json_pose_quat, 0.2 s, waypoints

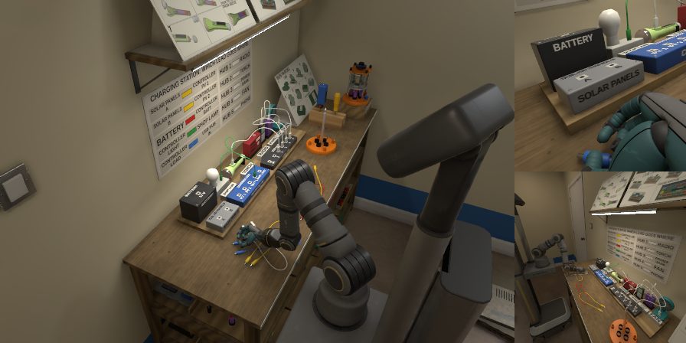R 475 -152 17, 66 52 -54, 61 -79 0, 5, tips 15 27 89, 15 52 90, 6 37 61. Base. Camera 1 613 1002, 37 -71 -60, -89 -46 0
{"arm": {"position": [0.475, -0.152, 0.017], "rotation": [0.156, -0.831, -0.284, -0.452], "gripper": 0.005, "thumb": [0.015, 0.027, 0.089], "index": [0.015, 0.052, 0.090], "middle": [0.006, 0.037, 0.061]}, "base": [0.000, 0.000, 0.000]}

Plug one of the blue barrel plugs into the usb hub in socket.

{"arm": {"position": [0.480, -0.147, -0.001], "rotation": [0.155, -0.831, -0.284, -0.452], "gripper": 0.009, "thumb": [0.015, 0.024, 0.090], "index": [0.015, 0.054, 0.091], "middle": [0.005, 0.037, 0.062]}}
